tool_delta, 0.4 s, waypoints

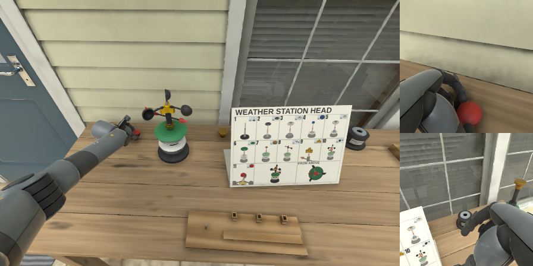R 590 322 318, -47 82 33, 67 9 74, 31, tips 17 14 124, 26 78 125, 6 43 75, -13 40 66. L -317 641 660, 49 83 28, 59 -8 -80, 18, tips 17 -22 107, 26 -69 108, 6 -44 70, -13 -41 63. Base. Head 5 44. Camera 1404, 0 69 72, 100 0 0

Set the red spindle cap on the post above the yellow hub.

R500500500t500500500i500500500m500501499r500500499 L503501496500500500485t501496500i500505499m500500496r500499496 B500500500
